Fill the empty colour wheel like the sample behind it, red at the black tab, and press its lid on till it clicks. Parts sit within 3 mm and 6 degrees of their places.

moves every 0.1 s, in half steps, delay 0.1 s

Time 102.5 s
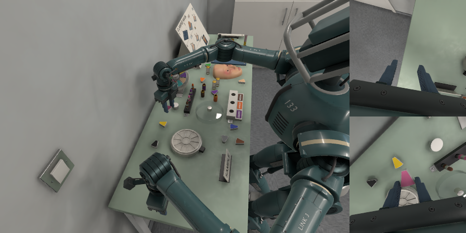C547 R481678426503600498567500574033e546626463 L479666314500600500526500596047e532627263

R552500387493536495500e493492482 Le501490502
R552502387493536495500e490498475
R552504390495538497500
R550514391493536498500
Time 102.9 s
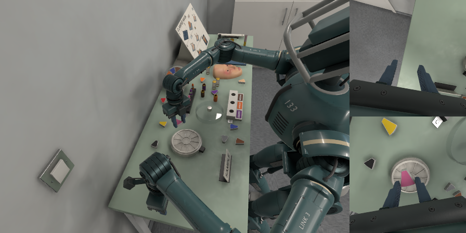C547 R493678402505600493585499553033e544624459 L479666314500600500526500596047e533625263

R543536405495526497500
R532556429496518498500
R519560461
R507550489
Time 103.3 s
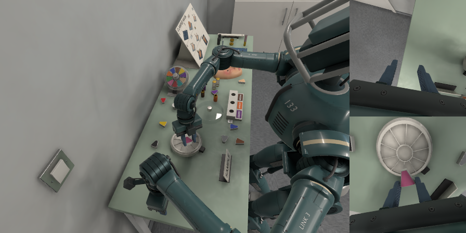C547 R501687383505599489593499536033e541628452 L479666313500600500526500596047e533625263

R500528500
R498510501
hold
hold
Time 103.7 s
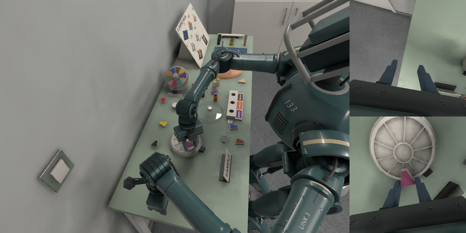C547 R502692383505599489593500536033e541631451 L479666314500600500526500596047e533625263

hold
R503498503
R508498506
R508500506
R503502503
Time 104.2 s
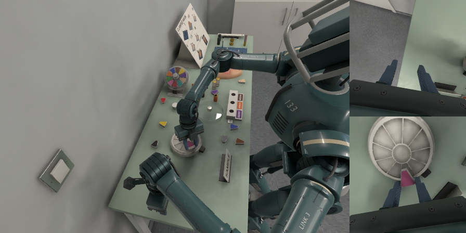C547 R503692383504599489593500536033e541631452 L479666314500600500526500596047e533625263

R500506500
R500510500
R500510500
R500510500
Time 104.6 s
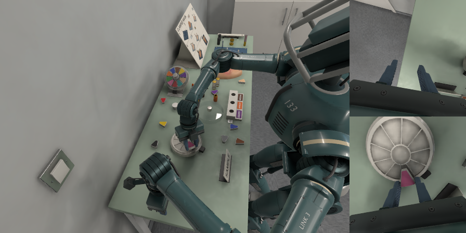C547 R503694384505599489593500536033e541632453 L479666314500600500526500596047e533625263

R500510500
R500510500
R500508503
R498506504
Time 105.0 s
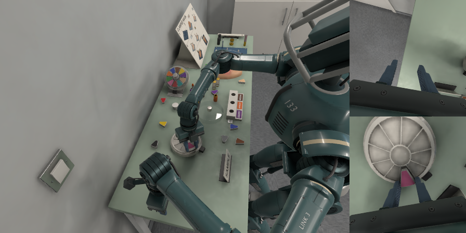C547 R503696384504599489593500536033e541633453 L479666314500600500526500596047e533625263

R498504504503500500500
R500506503511500504500
R500506500515500506500
R500506497515500506500
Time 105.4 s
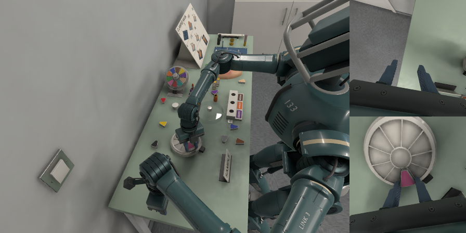C547 R503697384503600494593500536033e541633452 L479666314500600500526500596047e533625263

R500504500509500505500
R500502500
R500500500500500500500
hold
hold
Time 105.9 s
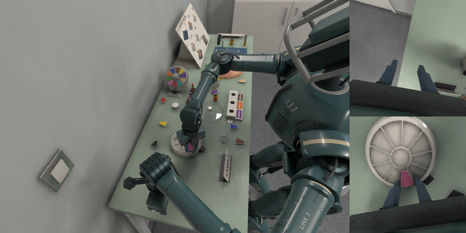C547 R503698384500600500593500536033e540632449 L479666314500600500526500596047e533625263

hold
hold
R502502499
hold
hold
R502502499500500500515
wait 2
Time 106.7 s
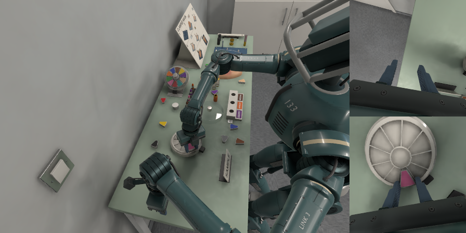C547 R503698384500600500593500536039e540632449 L479666314500600500526500596047e533625263

hold
hold
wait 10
R500478500
R498456501
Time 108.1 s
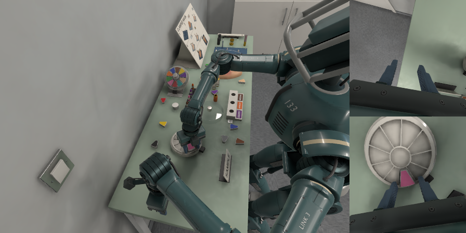C547 R503698384500600500593500536048e540632449 L479666314500600500526500596047e533625263

R494434515500498500500
R487426534503494500500
R474436566506482501500
R464460592508470504500
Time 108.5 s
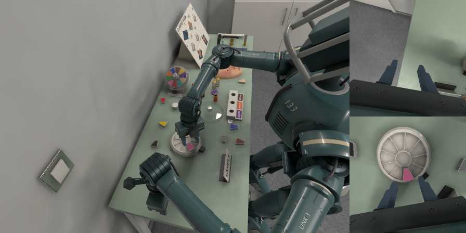C547 R501685388499600501592500538048e541625451 L479666314500600500526500596047e533625263

R458482607511462507500
R457494611512454508500
R457500611512452508500
R457500611512452511500
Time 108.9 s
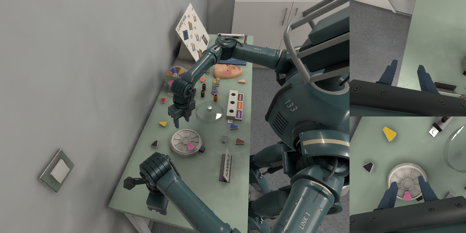C547 R493680410494600507578500563048e546622463 L479666314500600500526500596047e533625263

R457500608510452512500
R455500609510450512500
R456500607509450514500
R456500607507452512500
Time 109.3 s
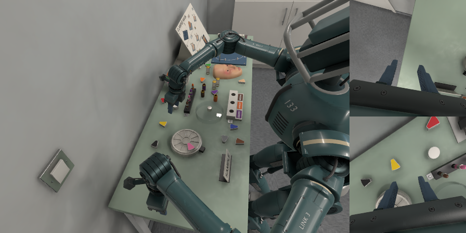C547 R483679434482598510550500587048e552622475 L479666314500600500526500596047e533625263

R456500604506452513500
R454500605504454515500
R461504597503464510500
R466512588502474509500
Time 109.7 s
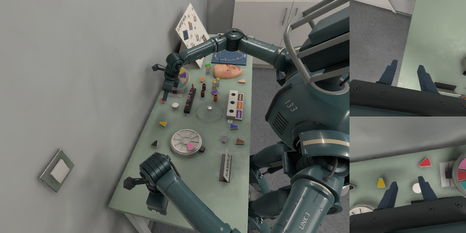C547 R472679458469595505516501599048e559625484 L479666314500600500526500596047e533625263

R476520562502484506500
R488526533
R495518512
hold
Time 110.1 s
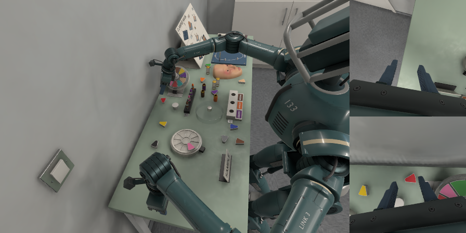C547 R467683472465594501503500600048e560630485 L479666314500600500526500596047e533625263

hold
hold
R499520498500498500500
R499542498
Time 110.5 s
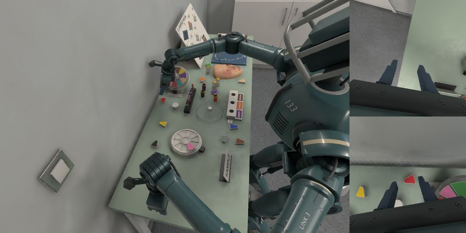C547 R467685472464593501503500600048e560630485 L479666314500600500526500596047e533625263

R499556498
R499560498500498503500
R499556498
R501544502500500500500
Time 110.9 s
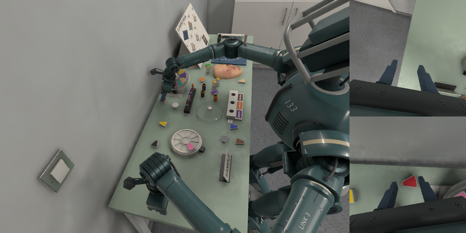C547 R466697472464593500501500600048e560635484 L479666314500600500526500596047e533625263

R500526500
R500510500
hold
hold
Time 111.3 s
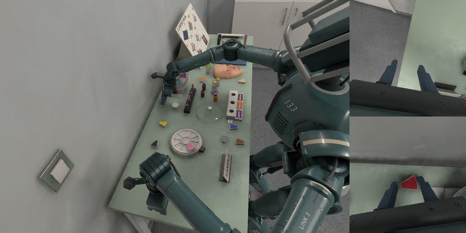C547 R466702472464593500501500600048e559639484 L479666314500600500526500596047e533625263

R500500500500500500485
hold
hold
hold
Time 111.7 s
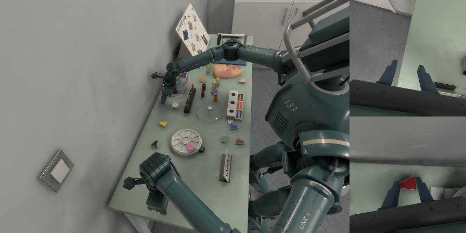C547 R466702472464593500501500600038e559639484 L479666314500600500526500596047e533625263

R500500500500500500493
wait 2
R500480500
R499456498
R501428494e502458506
R506410485500502500500
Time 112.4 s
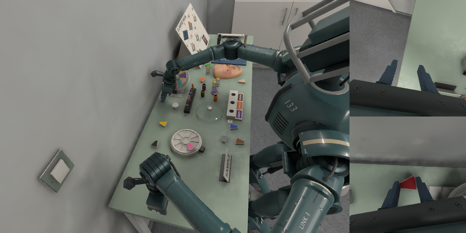C547 R466698472464593500501500600037e560636484 L479666314500600500526500596047e533625263

R516408463500512500500
R526420440502526499500 L500500500
R536446424502546499500
R543472413502566499500
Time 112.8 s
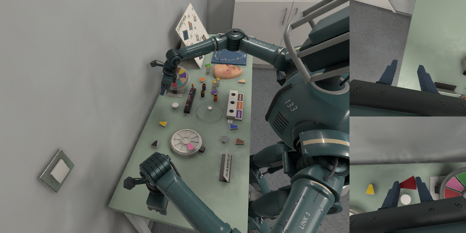C547 R470678464464593505511499599037e561625485 L479666314500600500526500596047e533625263

R543490410503578497500
R544498409503584497500
R549500408503588497500
R552500406502588496500
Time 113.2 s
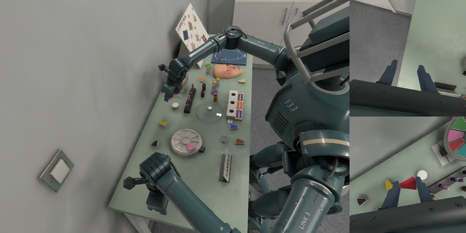C547 R480675444474593525563496578037e554619476 L479666314500600500526500596047e533625263

R551500404502586496500
R552502403502586496500e462500412
R552500400499588496500e470492413
R552500400499588496500e480476413
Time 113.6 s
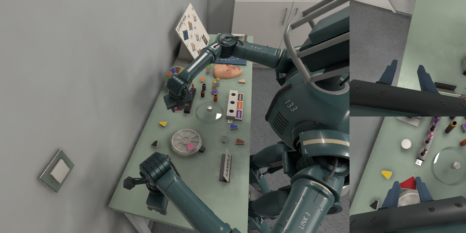C547 R492675423499593537597492522037e544618457 L479666314500600500526500596047e533625263

R553508397499584496500e485486422
R550518397497576497500e486514439
R539544416497556497500e489530455
R527566442499532498500e491540471
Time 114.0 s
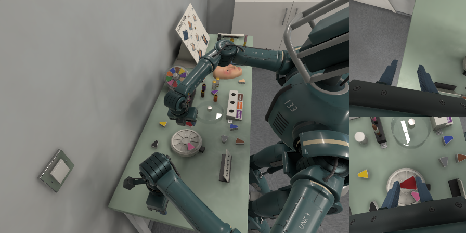C547 R503677400524593529591488461037e540617440 L479666314500600500526500596047e533625263

R515564467498514501500e493538485
R504550489e497526497
R500530500
hold
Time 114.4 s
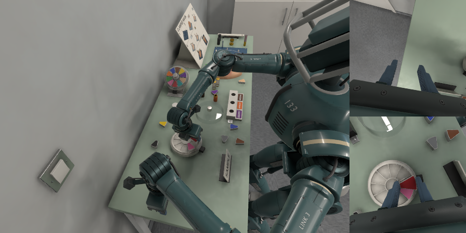C547 R507690392528593524584488448037e538625436 L479666314500600500526500596047e533625263

hold
R500500500
hold
R499504498
R499508498
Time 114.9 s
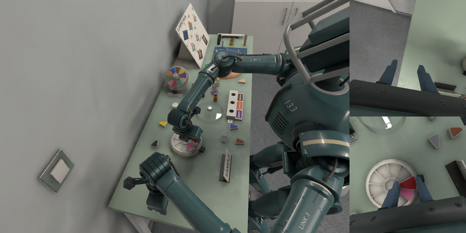C547 R507691392528593524585488448037e538625436 L479666314500600500526500596047e533625263

R499510498502502499500
R499510498
R500510500500500500500
R500510500
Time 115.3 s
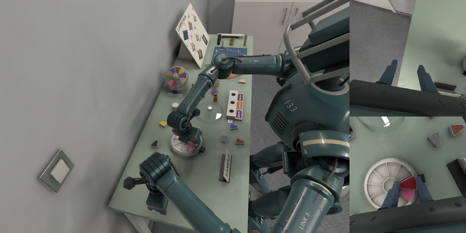C547 R507693392529592525584488447037e538627435 L479666314500600500526500596047e533625263

R500512500
R500512500
R497506503
R495502504
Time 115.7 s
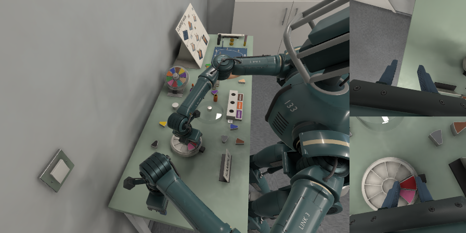C547 R507696392529593524584488447037e538628435 L479666314500600500526500596047e533625263

R497504503504500505500
R500506500507500512500
R500504497507498515500
R500504497507500512500
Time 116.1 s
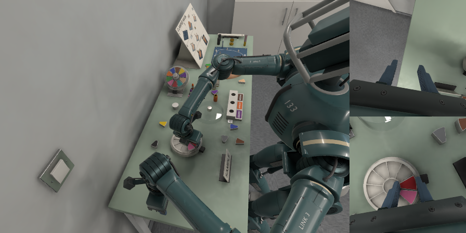C547 R506697392523593528585495447037e538627434 L479666314500600500526500596047e533625263

hold
hold
R500502500498498501511
hold
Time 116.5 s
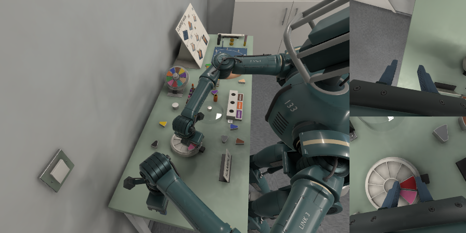C547 R506697392520593531585500447037e538626434 L479666314500600500526500596047e533625263

R500500500500500500500
hold
hold
hold
R500480500
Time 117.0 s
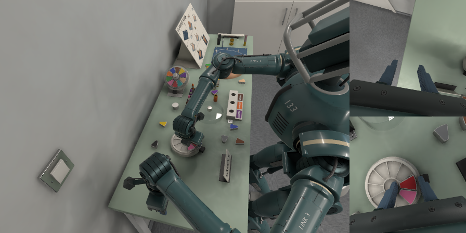C547 R506697392519593530585500447048e538626434 L479666314500600500526500596047e533626263

R500456503
R504432517
R510422541
R515440575498500501500
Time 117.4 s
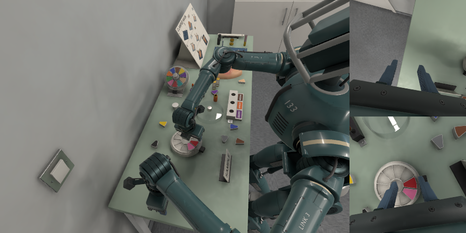C547 R507686395519593530585500447048e539621437 L479666314500600500526500596047e533625263

R521466602496498501500
R525486612494496502500
R526496613494496502500
R526500616494494502500
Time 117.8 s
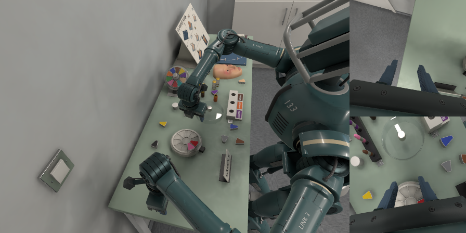C547 R512679417516595528586500449048e545614458 L479666314500600500526500596047e533626263

R524502615493494504500e564492597
R526500613493494504500
R526500613493494504500
R525502612493494504500
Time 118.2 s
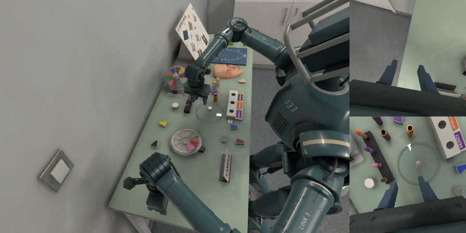C547 R517679443512597522588500453048e560612481 L479666314500600500526500596047e533626263

R524500617493494504500
R524500615494494502500
R526500613494496502500
R524502615493496504500e583514541
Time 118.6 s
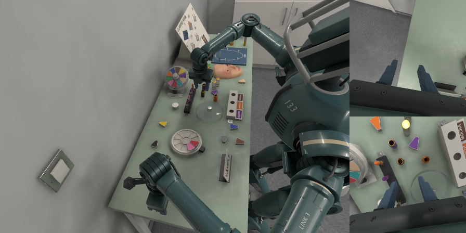C547 R523679468508598517590500457048e579616497 L479666314500600500526500596047e533626263

R526502616493494504500e582514534
R526500616493494504500e573518526
R524500615493494504500e562520519
R523500613493494504500e553518514
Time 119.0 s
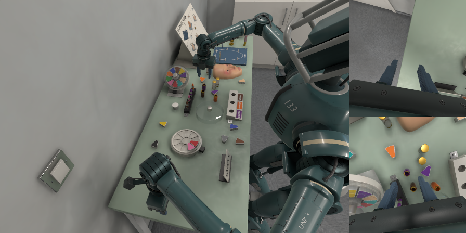C547 R528679494505599511592500461048e597620505 L479666314500600500526500596047e533626263

R526500613494494502500e543512508
R527500615494494502500e531512506
R526500613493494504500e518506503
R526502616494494502500e504506502
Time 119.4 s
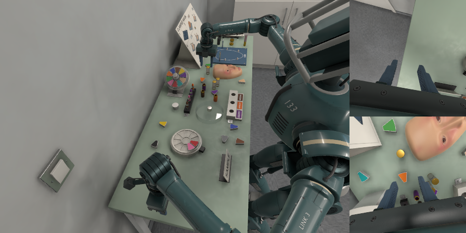C547 R534679520502600504594499465048e607623507 L479666314500600500526500596047e533625263

R523500613497494503500e490506500
R525506609498496501500e480502498
R522512596498498501500
R515522568
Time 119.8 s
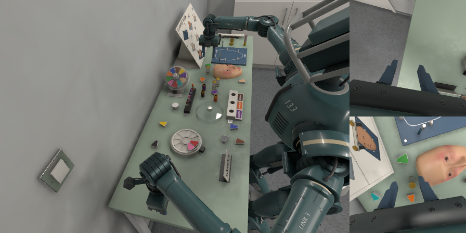C547 R539680544500600500595500468048e606624507 L479666314500600500526500596047e533626263

R506528536
R500520513
hold
hold
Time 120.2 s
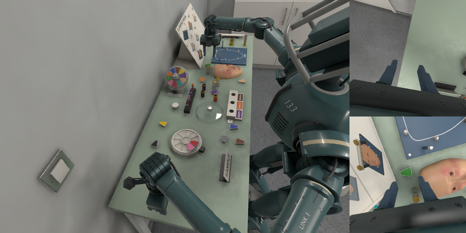C547 R541685551500600500595500468048e601626507 L479666314500600500526500596047e533626263

hold
R500500500
hold
R499512498
R496532498500502500500
